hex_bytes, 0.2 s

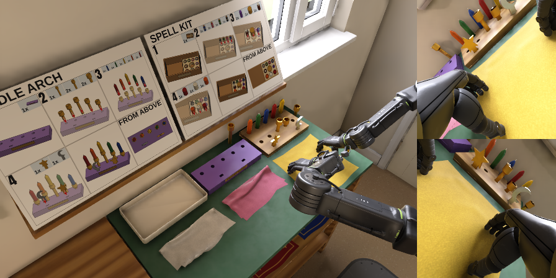R 494 1078 949, 0 100 0, -65 0 76, 63, tips 13 1 105, 18 77 105, 3 77 105, -11 78 102, -24 79 90. L 368 1078 841, 0 100 0, 65 0 -76, 63, tips 12 -2 105, 18 -77 105, 3 -78 106, -11 -78 102, -22 -76 91. Base. Camera 1091, 0 72 70, 100 0 0

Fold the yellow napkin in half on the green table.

7FE7FD81A8008008004477FF8278008017D78008007F28007FF7BD80080C7CC8147FD80081780080080041C7FF7DE80080181C80080080E8007FF8368007FB82A813800800800
